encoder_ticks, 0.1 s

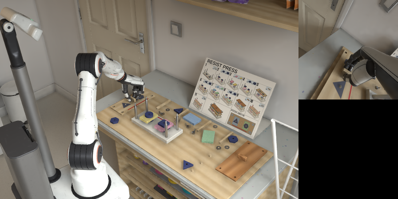R joints -48 32 94 -56 38 66, 572 468 40, 0 0 -100, 99 13 0, 18, tips 21 47 177, 34 86 178, 9 86 178, -14 57 94, -31 55 84. Torso joints 495. Base. Camera -289 -1033 1185, 45 69 -56, 82 -58 -5
1501,2411,3123,1414,2477,2797,18,21,47,177,34,86,178,9,86,178,-14,57,94,-31,55,84,495,0,0,2048

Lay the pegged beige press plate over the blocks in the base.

1501,2411,3123,1414,2477,2797,9,21,52,177,34,81,178,9,80,178,-14,57,94,-30,55,84,495,0,0,2048
